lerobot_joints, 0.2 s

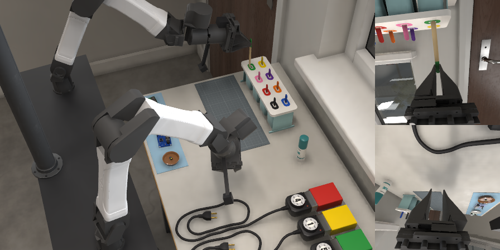R joints 10 12 121 23 70 -53, 420 -210 58, 31 40 -86, -90 42 -13, 27. L joints 22 27 104 -29 108 4, 622 122 182, 98 -7 -20, 7 100 -1, 9. Camera 79 -955 1171, 20 63 -75, 94 -35 -5
{"right_j1.pos": 10.2, "right_j2.pos": 11.9, "right_j3.pos": 120.8, "right_j4.pos": 23.4, "right_j5.pos": 70.3, "right_j6.pos": -52.6, "right_grip.pos": 36, "left_j1.pos": 22.5, "left_j2.pos": 27.5, "left_j3.pos": 103.9, "left_j4.pos": -29.1, "left_j5.pos": 108.2, "left_j6.pos": 4.4, "left_grip.pos": 12}

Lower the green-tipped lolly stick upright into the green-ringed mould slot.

{"right_j1.pos": 10.2, "right_j2.pos": 11.9, "right_j3.pos": 120.8, "right_j4.pos": 23.4, "right_j5.pos": 70.3, "right_j6.pos": -52.6, "right_grip.pos": 36, "left_j1.pos": 22.4, "left_j2.pos": 28.4, "left_j3.pos": 103.4, "left_j4.pos": -30.4, "left_j5.pos": 108.1, "left_j6.pos": 4.4, "left_grip.pos": 8}
